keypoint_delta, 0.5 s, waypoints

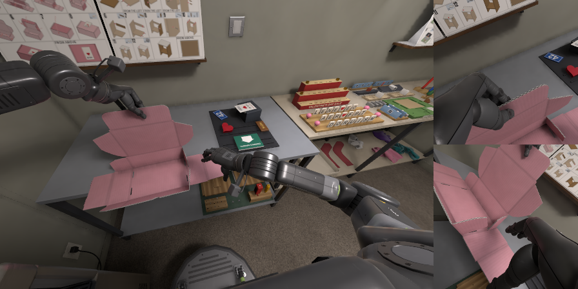R -5 480 319, -26 94 21, -73 -33 59, 96, tips 15 -12 123, 21 103 125, 4 107 125, -13 107 122, -28 104 103. L -257 300 427, 34 94 8, 20 1 -98, 0, tips 16 -38 124, 22 -50 126, 4 -50 124, -13 -49 121, -27 -48 109. Base. Head -12 44. Camera 1380, 1 73 68, 100 -1 0

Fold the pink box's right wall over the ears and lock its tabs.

R534539441470500544531458572t500500500i500504498m500500500r500499500l500501500 L501505500499499499500500499t503464481i496523488m501505498r501503499l500501500 B500500500
